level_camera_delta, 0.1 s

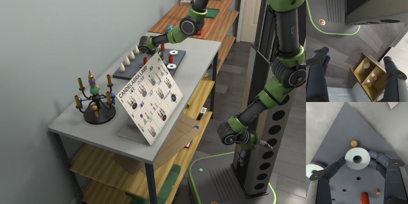R -40 990 1540, 0 100 0, -90 0 -43, 52, tips 0 -34 145, 12 35 147, -12 35 146. L 397 1037 866, 39 92 7, 91 -39 16, 126, tips 0 75 145, 12 -74 147, -12 -74 147. Base. Camera 1810, -5 62 78, 100 7 0

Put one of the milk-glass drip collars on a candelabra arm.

R500468500500500500485t500510498i500493499m500491499 L500500500 B500500500
